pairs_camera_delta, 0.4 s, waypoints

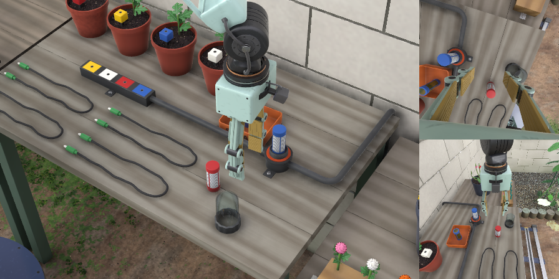R 81 37 1540, 4 70 71, -47 64 -61, 82. Camera 1254, -4 -70 -71

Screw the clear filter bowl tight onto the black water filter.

position x=-41 y=+59 z=-49 rotation rx=+0.1 ry=+4.3 rz=+4.2
